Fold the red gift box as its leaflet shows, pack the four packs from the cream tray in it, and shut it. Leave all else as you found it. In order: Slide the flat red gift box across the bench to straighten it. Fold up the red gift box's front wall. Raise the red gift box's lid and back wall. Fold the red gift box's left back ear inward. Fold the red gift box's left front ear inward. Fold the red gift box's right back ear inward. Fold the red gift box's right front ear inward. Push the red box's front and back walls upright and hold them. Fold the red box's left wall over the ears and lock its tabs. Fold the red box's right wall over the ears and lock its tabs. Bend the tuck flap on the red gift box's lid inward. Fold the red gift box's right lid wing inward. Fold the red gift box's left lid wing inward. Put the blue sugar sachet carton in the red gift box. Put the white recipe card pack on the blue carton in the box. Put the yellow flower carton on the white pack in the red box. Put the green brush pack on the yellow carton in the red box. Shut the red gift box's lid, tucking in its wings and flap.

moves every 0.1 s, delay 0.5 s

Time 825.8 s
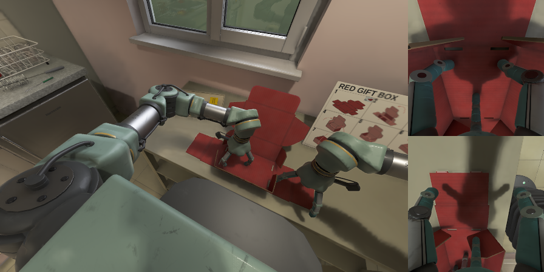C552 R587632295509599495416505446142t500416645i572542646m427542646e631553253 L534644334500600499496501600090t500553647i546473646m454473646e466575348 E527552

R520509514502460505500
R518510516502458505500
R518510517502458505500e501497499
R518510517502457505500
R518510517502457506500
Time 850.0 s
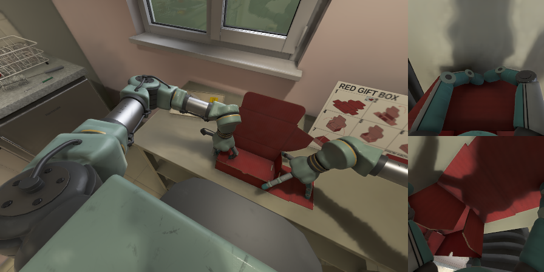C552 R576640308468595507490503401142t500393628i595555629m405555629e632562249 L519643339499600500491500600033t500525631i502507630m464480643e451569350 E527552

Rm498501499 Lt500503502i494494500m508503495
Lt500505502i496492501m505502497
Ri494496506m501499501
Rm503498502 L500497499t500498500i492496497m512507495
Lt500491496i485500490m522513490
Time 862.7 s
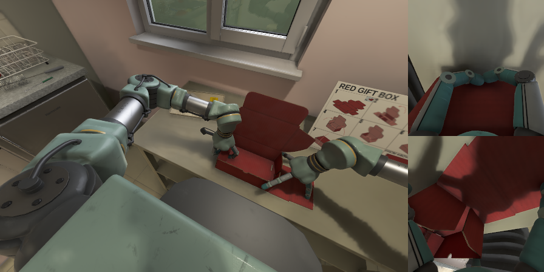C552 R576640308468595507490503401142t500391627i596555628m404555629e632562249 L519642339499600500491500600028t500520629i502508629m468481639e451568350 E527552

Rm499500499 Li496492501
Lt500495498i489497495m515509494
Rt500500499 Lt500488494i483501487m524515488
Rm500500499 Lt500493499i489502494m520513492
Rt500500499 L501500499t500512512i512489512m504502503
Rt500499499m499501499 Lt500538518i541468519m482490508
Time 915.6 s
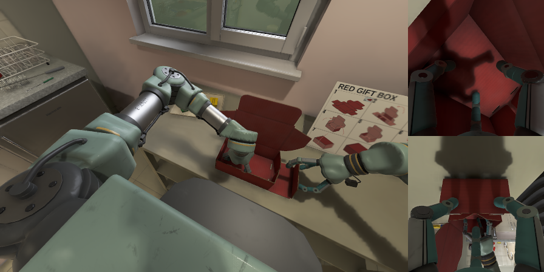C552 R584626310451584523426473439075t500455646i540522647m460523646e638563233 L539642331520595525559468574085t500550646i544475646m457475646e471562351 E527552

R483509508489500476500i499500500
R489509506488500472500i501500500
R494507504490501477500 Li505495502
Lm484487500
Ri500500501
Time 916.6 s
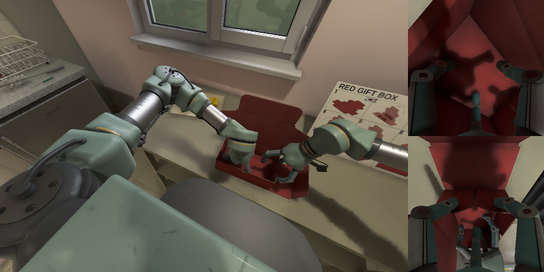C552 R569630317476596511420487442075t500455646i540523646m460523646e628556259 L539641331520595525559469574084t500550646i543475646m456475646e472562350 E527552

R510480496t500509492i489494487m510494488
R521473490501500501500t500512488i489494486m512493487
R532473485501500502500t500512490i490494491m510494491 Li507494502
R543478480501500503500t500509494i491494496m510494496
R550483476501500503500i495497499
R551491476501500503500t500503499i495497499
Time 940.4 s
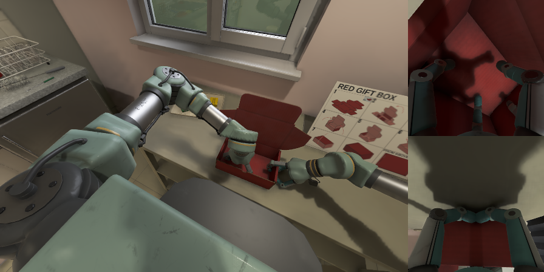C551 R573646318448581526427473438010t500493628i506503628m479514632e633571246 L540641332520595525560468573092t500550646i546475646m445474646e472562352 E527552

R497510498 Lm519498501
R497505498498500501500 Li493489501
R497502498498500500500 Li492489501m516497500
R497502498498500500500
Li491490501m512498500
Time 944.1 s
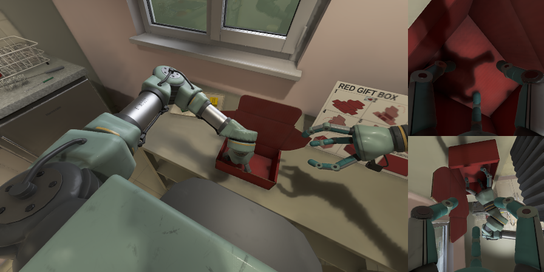C552 R583587316426557535435452442076t500454647i540523647m460523646e640553227 L539641331520595525560468573086t500550646i543474646m453476646e471562351 E527552

R475510524505500504500 Lm498493501
R470506518 Li501492502m500494502
R472502514 Lm502494502
R480501509 Li501492502m503494502
Lm504494501
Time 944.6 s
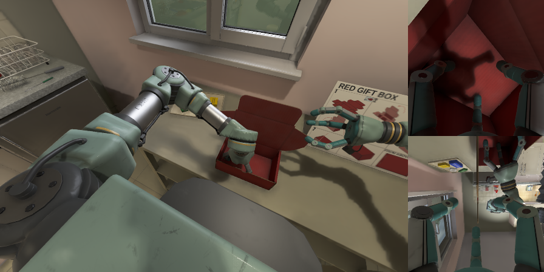C552 R586587335413524543451451428076t500454647i540523647m460523646e634569240 L539641331520595524560468574091t500550646i544474646m447474646e471562350 E527552

Lm506494501
Li500492502m507494501
Lm509494501
Lm510494501
Li498493501m511494501
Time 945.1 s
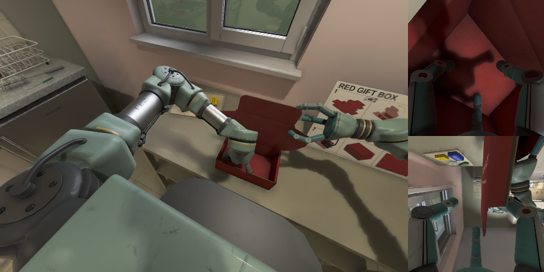C552 R577589341412520543452452426076t500454647i540523647m460523646e632572245 L540641331520595524560468574090t500550646i545474647m448474647e471562350 E527552

Lm512495501
R497499502 Li497493501m513495500
Lm514495500
Li496493501m515495500
Li495493501m515496500
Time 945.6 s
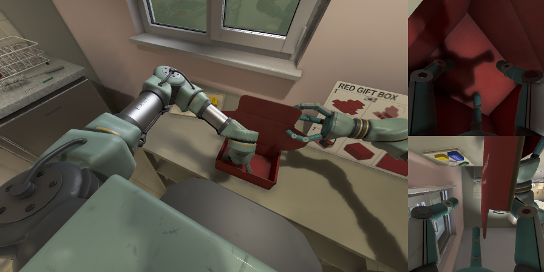C552 R577589341412521544452452426076t500454647i540523647m460523646e631572246 L540641331520595525560468574090t500550646i546474647m450474647e471562350 E527552

Li495493502m514496501
Li494493502m513497501
hold
hold
R499499502506498497500e499498503 Li494492502m506498502
R499499504513497493500 Lm504497502
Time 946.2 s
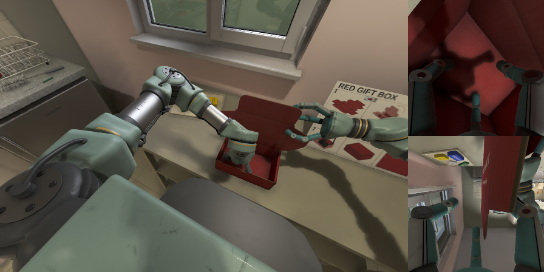C552 R576589341412521544452452426076t500454647i540523647m460523646e631572246 L540641331520595525560468574087t500550646i546475646m456473646e471562350 E527552

R501499508517497491500 Lm502497502
R503499511518498490500 Li494492501m501497502
R502498507521500489500 Lm500497502
R499496501526501486500 Li493492501m499497502
R495496493531501482500 Lm498497502
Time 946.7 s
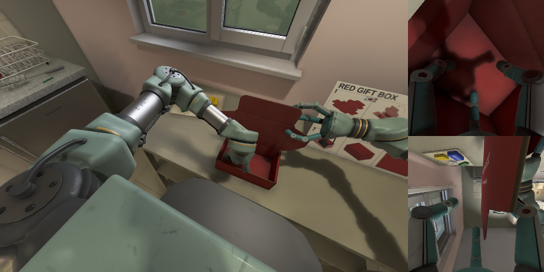C552 R577589341412521544452453426076t500454647i540523647m460523646e631572246 L539641331519595525560469574082t500550646i545475647m463473646e471562350 E527552

R492498489535501479500i500497500 Lm496497502
R490502487536501477500i500495500m502502501 Lm495497502
R489507487535501476500i499494500m503503501 Li493491501m494497502
R490513488531500479500 Lm493498502
R491519490526498482500i504493500m505503500 Lm492498502
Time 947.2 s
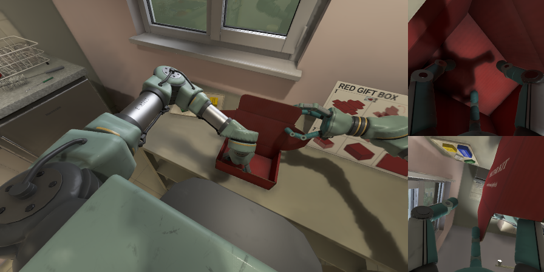C552 R577588344414521548449483416077t500454647i539526647m459522646e632573245 L539641331520595524560469574082t500550646i544475647m462474646e471562350 E527552

R493525493518498487500i506493501m506504500 Lm491498502
R495528496i508493501m507504500 Li494490501m490497502
R497531498502500498500i509494501 Lm490497502
R499530499497501501500i510493500m508505500 Lm489497502
R498514498499501500500i510494500m509505500 Li496489500m488497502
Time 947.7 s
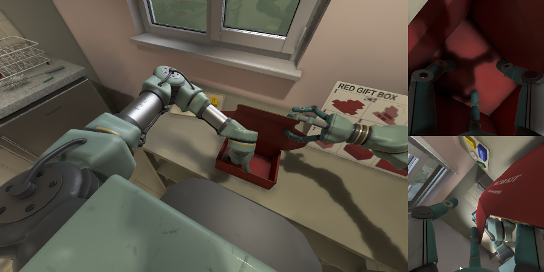C552 R574589339420521557451533419075t500454647i533527646m457520647e633578236 L539641331520595525560468573082t500550646i544476647m461474646e471562351 E527552

R497493496504499496500m509506499
R496476494503500497500i509497500m509506499 Lm487497502
R498467494498501501500 Li497489501m486497502
R504469496488503509500i502496500m505505500 Lm486498502
R511476497480503515500i499496500 Lm485498502
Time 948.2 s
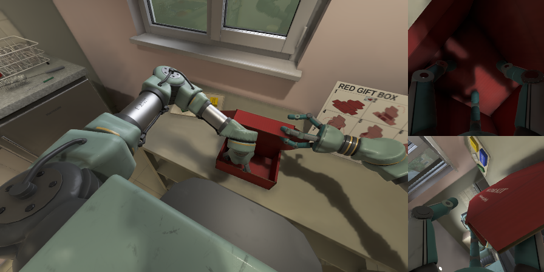C552 R573598337421520558454543422075t500454647i537521646m457521647e632584234 L539641331520595524560469573082t500550646i542476647m460475646e471562351 E527552

R524486493481503514500i498496500 Li498489501
R535494487486501509500i496499500m501502500 Li499489501m484498502
R540506480489499504500i495503500m496497500 Lm483498502
R540518476487498500500i495504500m494495500 Li500489502
R529535477482496498500 Li500488502m482498502
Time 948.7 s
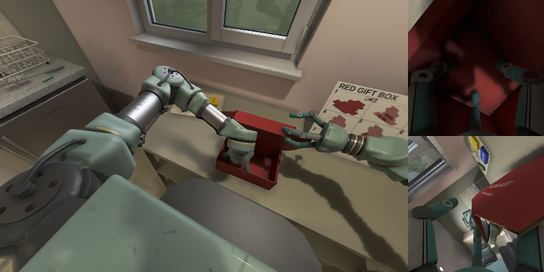C552 R573590335421521558452539421077t500454647i547520647m465526646e635578232 L539641331520595524561469573082t500550646i542475646m459474646e471562351 E527552

R517547479477494497500 Lm484496501
R506551483479495497500i499501500 Li501489501
R500549486485496498500e498504506
R497536490
Lm492495500
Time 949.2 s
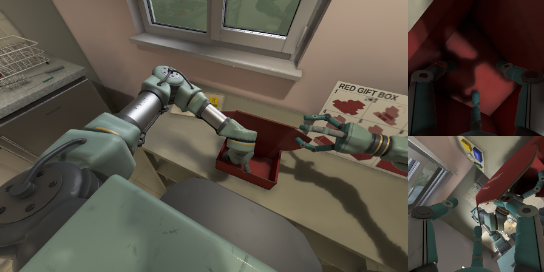C552 R585591329419524554449518416075t500454647i541522647m462524646e637574227 L539641331520595524561469573083t500550646i542475646m456476647e471562351 E527552

R498508497 Lm496495501
Li500489502m500495501
Lm504496501
Li500490502m506496501
Lm509496501
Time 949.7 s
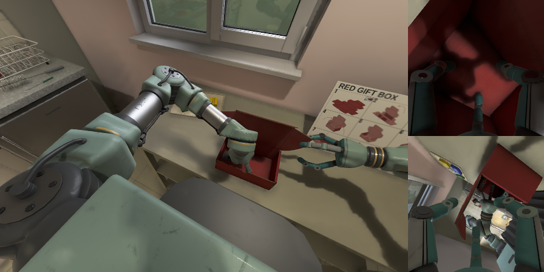C552 R587608322418537543454501411075t500454647i540523647m461523646e636575228 L539641331520595525560468573090t500550646i543474646m446477647e471562350 E527552

R496499494 Lm511495501
R493499487500501500500 Lm513495501
R487500478499503500500 Lm514495501
R483501473500505500500 Li498490502m516496501
R475502472500507500500 Lm517496501
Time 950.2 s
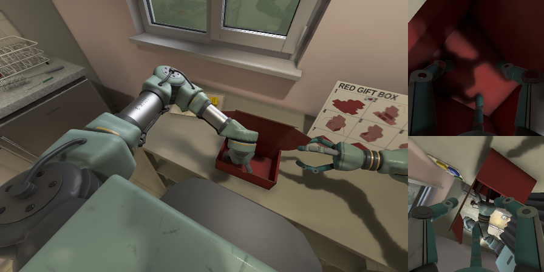C552 R587610322418537543454500411075t500454647i540523647m461523646e636575228 L539641331520595525560468573092t500550646i544474646m444477646e471562350 E527552

R469503473500508500500 Li497491502m517496501
R462503479500508500500t500503500 Lm517495500
R457502485499508500500 Li496491502m517494500
R456500497500508500500 Li495491502m515494500
R457498507500509500500t500504499
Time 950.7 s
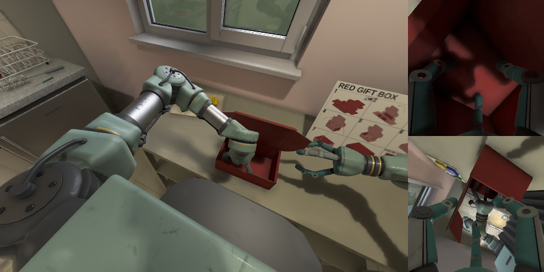C552 R584610316419537545451500413076t500453647i540523647m461523646e637574219 L540641331519595525560468574090t500550646i546474646m448476646e471562350 E527552

R462496518500508500500 Li495491502m510494501
R467495524500508501500t500504499 Lm508494501
R474494529500507501500 Li495491502m505495501
R480494532499507501500 Lm503494501
R487494532498506501500t500501501 Lm500494501
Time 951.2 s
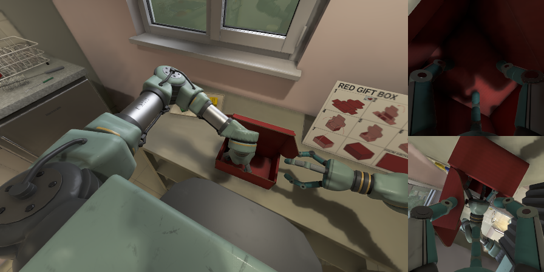C552 R570611310425538554442500419076t500453647i540523647m461523646e637574215 L539641331519595525560468574084t500550646i545474646m460475646e471562351 E527552

R491495529497505501500e498479535 Li495491502m498493502
R495496525496504501500t500499501 Lm494495502
R498496521496503502500 Li496491501m492496502
R500497517496502502500t500497500 Lm490496502
R500497513496501502500 Lm489495502
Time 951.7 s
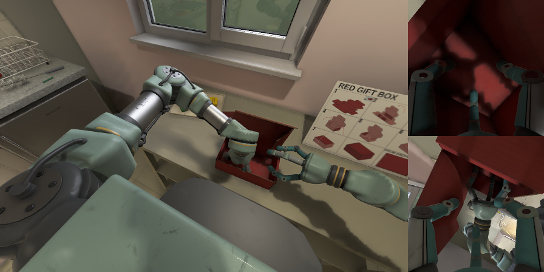C552 R560610319431537561434499425074t500457646i540523647m461523646e637569228 L539641331519595525560468574080t500550646i544475647m466473646e472562351 E527552

R500498508497500501500t500496500 Lm489493502
R500498505 Lm487493502
Li498490501m486493502
Rt500497501 Lm484493502
Rt500497501 Li499490501m483493502
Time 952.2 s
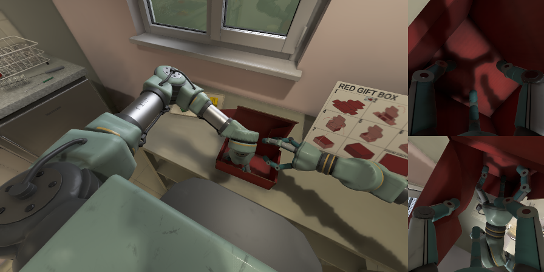C552 R559609328433539563430494429074t500457646i540523647m461523646e637566235 L539641331519595525560469574079t500550646i543475647m466474646e472562350 E527552

Lm481493502
Rt500497500 Li500490501m480493502
R500500499 Li501490501m478493502
R500502488503499498500 Lm477493501
R500504475507497497500 Li502490501m476493501
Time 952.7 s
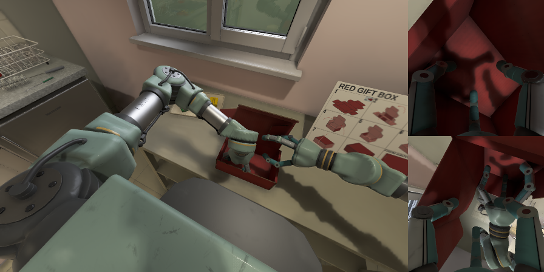C552 R560608329432540562430492429075t500455647i540523647m461523646e636566236 L539641331519595525560469574080t500550646i542475647m465473646e471562350 E527552

R503504466507495497500 Li503490501m474493501
R508503463506494498500 Lm473493500
R513501467503493499500t500499500 Li504490501m473493500
R517501472502493499500 Lm474493499
R517500479501494500500 Li504490501m477492499
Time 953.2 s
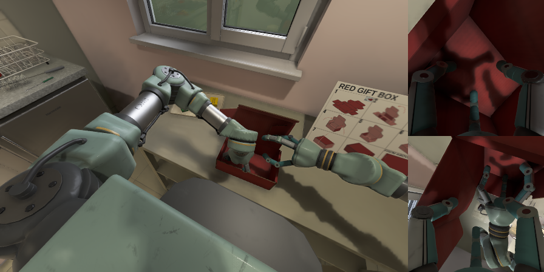C552 R560609328432540562431494428076t500454647i540523647m461523646e637566234 L539641331519595525560469573080t500550646i541475646m464474646e471562350 E527552

R517499484500495500500t500501500 Li504491501
R514499489500496500500 Li505491502m484492500
R511499493500497500500t500502500 Lm487492500
R507499496 Lm490493500
Lm494493500
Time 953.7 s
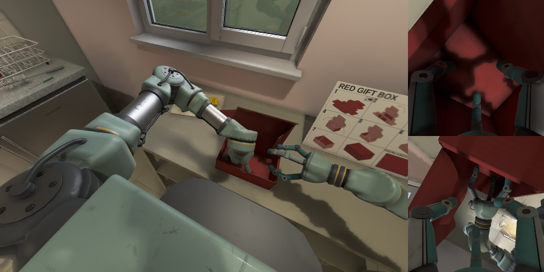C552 R563610315429538559436500423077t500453647i540523647m461523646e638572219 L539641331520595525560468573087t500550646i542474646m451477646e471562351 E527552

R501499499500499500500 Lm498493500
Li504491502m503494501
Lm506495501
Lm508495501
Lm510495501
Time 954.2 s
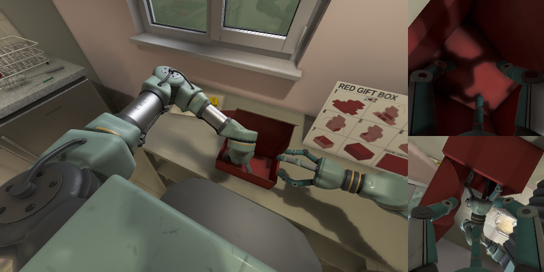C552 R568610311426537556440500420075t500454647i540523647m461523646e638573215 L539641331520595525560468574093t500550646i543474646m441476647e471562351 E527552

Lm513495501
R499499501 Lm515496501
Li500491502m517496501
Lm518497501
Rt500495500i504502500m496502500 L495511501t500495500i496498501m511496501
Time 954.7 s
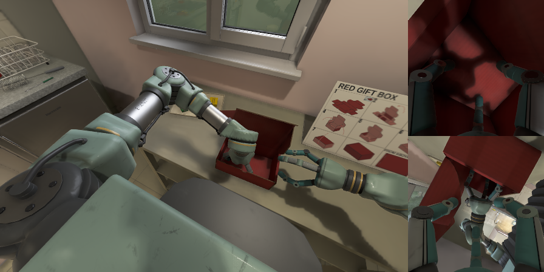C552 R568610311426537556440500420075t500454647i540523647m461523646e638574215 L540641331520595525560468574094t500550646i545475646m442475646e471562351 E527552

L495502501i495501501m514502501
L496490501m512502501
Rm498501500 L499474501i494501500m507500501e501479502
R498499498499499497500 L503458499501499499500i496501500m506501500
R496500494496496487500 L506446497t500497500i497502500
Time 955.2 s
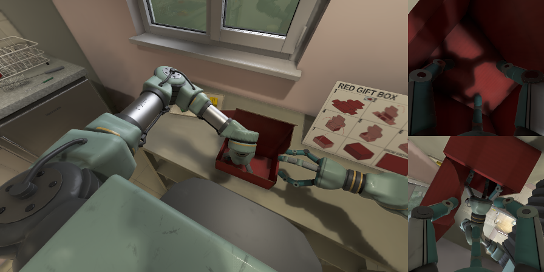C552 R568610311426537556440500420076t500454647i540523647m461523646e638573215 L540641331520595525560468574091t500550646i546475646m448475646e471562351 E527552

R495501490492493476500 L507444495500498499500t500500501i499500500m501500500
R494501488489490465500 L496448501495498494500t500501500i499500500m501501500
R494503487486489458500 L480454509487498487500
R494503487486489455500 L462465518479498478500
R495504488486489454500 L448475525473498472500m501500500
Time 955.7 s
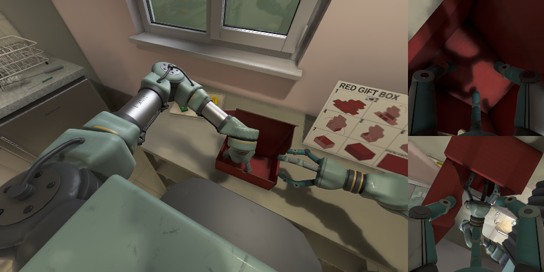C552 R568610310426538555441500420084t500449647i543525647m457525646e638572214 L539634330520595525559468574077t500545646i540477647m459476647e471555350 E527552

R495503488486489454500 L440483527470498468500
R495504488486489454500 L437486529469498467500
R492503491488490457500e461448584 L437488529470497466500e380537450
R483504500491492463500 L438488530470496466500e402537445
R472504511494493470500 L439489531470496466500e423536446
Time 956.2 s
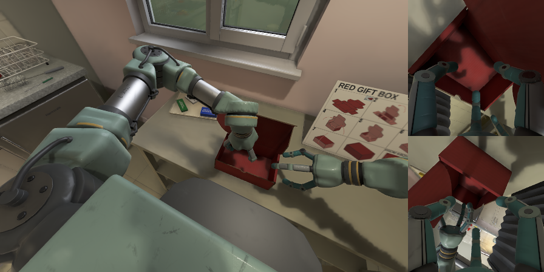C552 R566612305445575537455511411085t500449647i543525647m457525646e638552230 L535617332532594513553471580075t500546647i539477647m460477647e446552352 E527552

R460504524498496480500 L445491538471497468500e450531458
R453503534501497488500 L456492544474497470500e477529474
R455503542505499494500 L482495545481498477500e504527494
R462505546508499497500 L507497539
R476509547512500498500 L528499520496499492500
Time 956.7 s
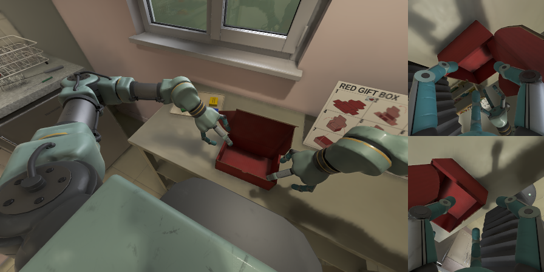C552 R564615302490598519476516404085t500449647i543525647m457525646e625535260 L514612341567571480541487590075t500546646i539477647m460477647e403567335 E527552

R489515544513500498500 L536499502
R497526532511500498500 L529499493500500499500
R500539518
R500548507 L507498495
R500551501
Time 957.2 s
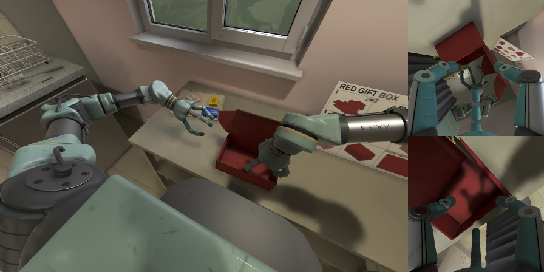C552 R550617316505598521481522404085t500449647i543525647m457525646e607534280 L504610356586539466536500593075t500546646i539477647m460477647e402576331 E527552

R500545499
R500537498
R500528498
R500523498e496517502
R500515499
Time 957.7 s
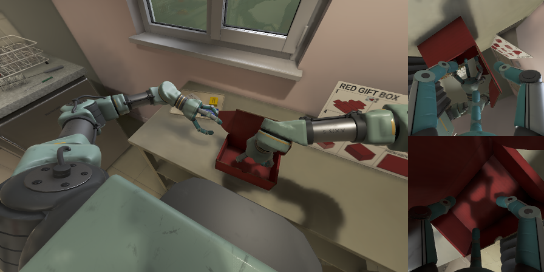C552 R547629327507595532482532407085t500449647i543525647m457525646e603545285 L512610356586538466536500593075t500546646i539477647m460477647e406578333 E527552

hold
Ri499502501m499502501
Ri499503501m498503502
Ri498504502m498504502
Ri498505502m498505502
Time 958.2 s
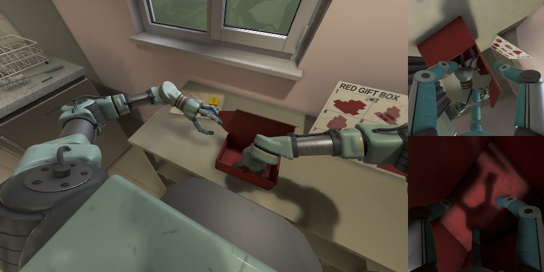C552 R547641327506594532482533407084t500449647i544524646m457524646e602553286 L512610356586538466536500593075t500546646i539477647m460477647e406578333 E527552

Rm497505502
Ri497505502m497505502
R502510499m497505502
Ri497505502 L502499500
Ri497505502m496506502
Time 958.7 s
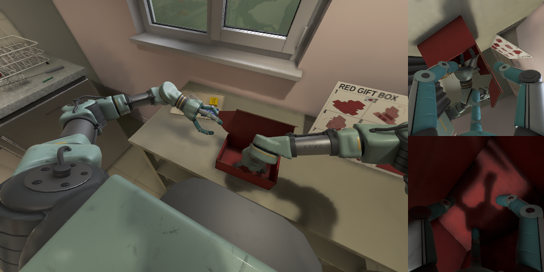C552 R547642327506595531482532407084t500449647i545523646m458523645e602553287 L513610356586538466536500593075t500546646i539477647m460477647e407579334 E527552

hold
Ri497506502
hold
Rm496506502
Rm496507502
L498499495
Ri497506501 L494499488
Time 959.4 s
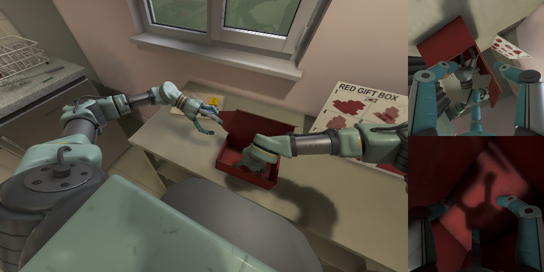C552 R548641327506595531482532407084t500449647i544524647m457524646e602553287 L513610356586538466536500593075t500546646i539477647m460477647e407579334 E527552

Rm495507502 L491500479500498500500
L490500471500496500500
L492501464500494500500
L497502460500493500500t500499500
Ri497506501 L504503458500492500500
Rm494507501 L513503458500492500500t500497500
L522501462500491500500
L531499469500492500500t500497500
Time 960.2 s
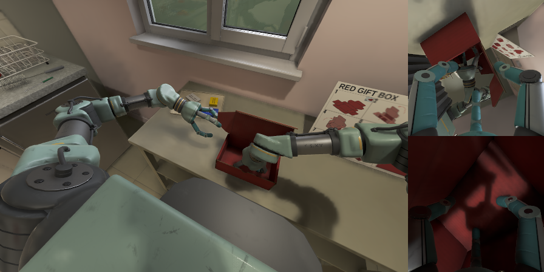C552 R547641327506595531482532407084t500449647i544525647m457525647e602553287 L510610350587538468534500594076t500547646i539477647m460477647e400578330 E527552

L536496479500492499500t500497500
Rm493508501 L539495488499492499500
L539494496499493499500
L538494503498493500500e531496524
L534494508498494500500e530498521
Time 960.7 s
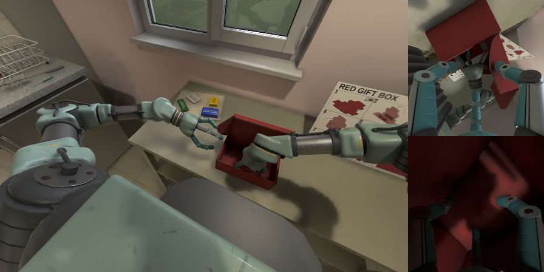C552 R548641328506595531482532407085t500449647i544525647m457525647e602553287 L513612336590538478523500597075t500546646i539477647m460477647e396576327 E527552

Ri497506500m493508500 L530494511497494501500t500501500e527501517
L525494514495495503500
L521494517491496505500t500502501
L519492521487498507500
L517491525482499508500t500503501
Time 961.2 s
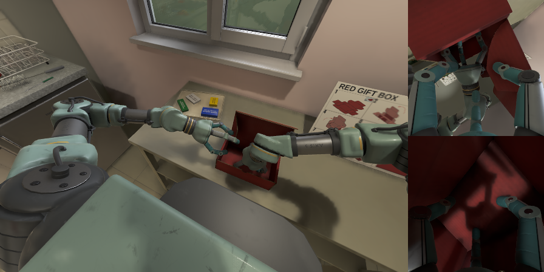C552 R548641328506595531482532407085t500449647i544525647m457525647e602553287 L527611334592538487514500599074t500544646i539477647m460477647e406576334 E527552

L516492527479500510500
L515494527478500510500t500504500
Ri498505502m493508502 L513496525478500510500
L512498521480500509500t500505500
L509500517485500507500t500506500
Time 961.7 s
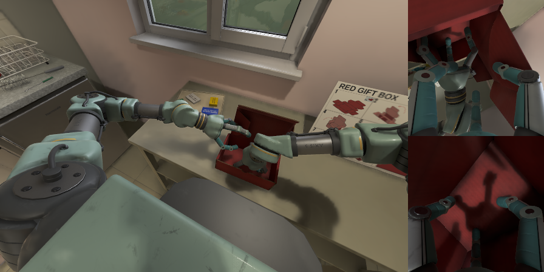C552 R548641328506595531482532407085t500449647i543526646m456525646e602553287 L535609340590541488508511599074t500543647i539477647m460477647e414575340 E527552

L507500511490500504500t500507500
hold
Lt500507501
L498500496504500499500
L492498486512500495500
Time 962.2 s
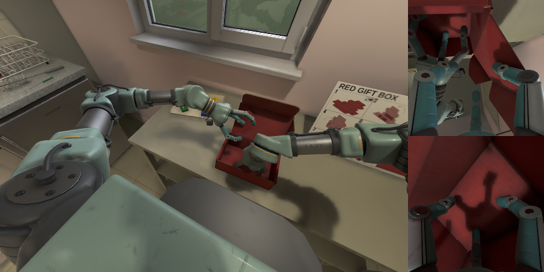C552 R548641328506595531482532407085t500449647i544525646m457525646e602553287 L540607349585547476505538592073t500543646i539477647m460477647e424574344 E527552

L484497476519501491500
L475497468522503489500t500505500
L468497466520505489500
Ri499505501 L464499468517506490500t500503500
L464500475513506492500t500501500
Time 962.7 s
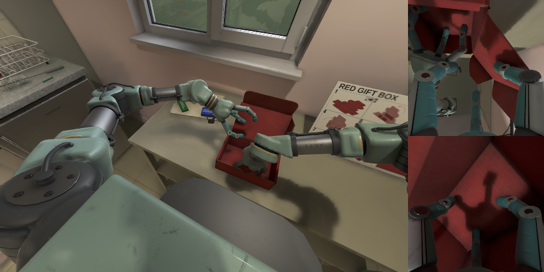C552 R548641328506595531482532407085t500449647i543525647m456525647e602553287 L541607350584548474504543590075t500546647i539477647m460477647e424574344 E527552

Rm492508501 L466500485508507495500t500499500
L471498494504506497500
L476498500501506499500t500497500
L481498503t500497500
L486498504499504500500t500497500
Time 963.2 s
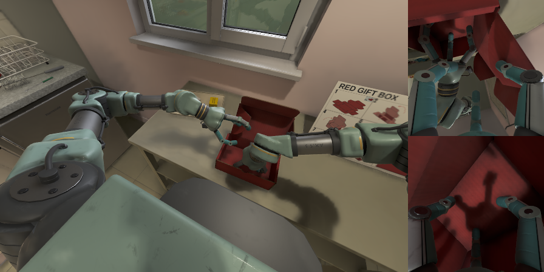C552 R548641328506595531482532407085t500449647i543525647m457525647e602553287 L531606340589542481512518598078t500550647i539477647m460477647e409574337 E527552

Rm492508500 L490498503
hold
Ri499505501
hold
hold
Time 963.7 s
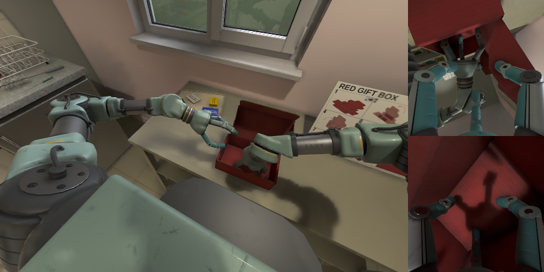C552 R548641328506595531482532407085t500449647i543525647m457525647e602553287 L521606338589540477519513597076t500547647i539477647m460477647e401574332 E527552

Rm492509501
Ri500505501
R500505498 L491500502
R500495498 L475500507
R500481498 L457500511501500502500
R499463497 L444500512503501506500
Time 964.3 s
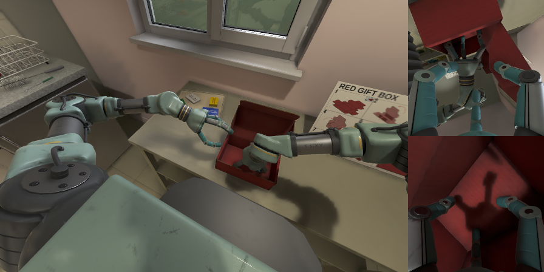C552 R548641328506595531482532407085t500449647i543525646m456525646e602553287 L519606339588540475521514597075t500546647i539477647m460477647e400574331 E527552

R499446497501501500500i501499500m498502500 L439500508507504513500
R499436496i501496500m505494500 L439502502511506522500
R499440484496501501500m507493500e506455491 L443504497514508530500
R500452465489501503500i500497499m506494499e510462487 L446507494516509535500
R511468448484503504500 L448508494516509537500
R528481440482506505500 L448509494517509538500
